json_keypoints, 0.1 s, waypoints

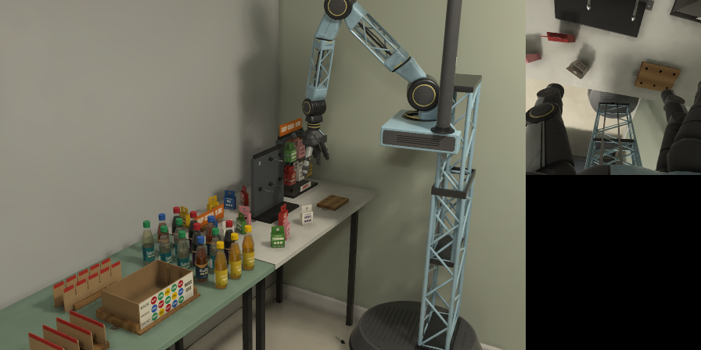R 527 34 1040, 0 0 -100, 0 -100 0, 152, tips 0 -93 176, 30 125 157, 0 91 178, -30 124 157. Base. Camera -397 2613 1901, 39 -86 -31, -91 -41 0
{"arm": {"points": [526.1, 33.4, 1160.2, 526.4, 119.9, 1040.5, 526.7, -52.4, 1040.0], "thumb": [0.0, -92.6, 175.7], "index": [30.3, 124.8, 156.7], "middle": [0.0, 90.7, 178.0], "ring": [-30.3, 124.4, 157.3]}, "base": [0.0, 0.0, 0.000]}

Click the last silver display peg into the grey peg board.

{"arm": {"points": [526.9, 30.6, 1159.7, 527.2, 117.1, 1040.2, 527.4, -54.8, 1039.3], "thumb": [0.0, -92.9, 175.8], "middle": [0.0, 90.4, 178.7], "ring": [-30.3, 124.4, 157.5]}, "base": [-9.6, 0.6, -0.121]}
